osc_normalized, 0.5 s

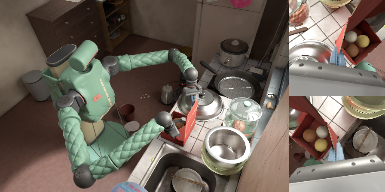R 812 -71 392, 27 33 -91, 77 -63 0, 2. L 806 199 388, 32 -39 -86, -77 -64 0, 1. Base. Camera 1101 -789 1537, -40 57 -72, 86 51 -7

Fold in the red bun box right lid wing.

[-0.073, 0.086, 0.001, 0.005, -0.007, -0.567, 0.94, -0.079, -0.096, -0.001, -0.003, -0.007, 0.569, 1.00, 0.000, 0.000, 0.000]
